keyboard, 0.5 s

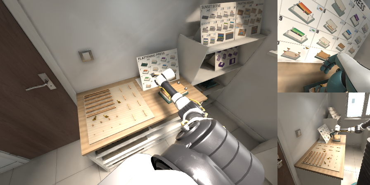R 199 633 683, 0 100 0, 15 0 99, 39, tips 14 18 125, 24 72 125, 7 72 125, -10 40 66, -21 39 59. Base. Head -40 46. Camera 707, 0 72 69, 100 0 0

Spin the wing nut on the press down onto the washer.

> d34 f1 s6 x7 thumb -1 4 -1
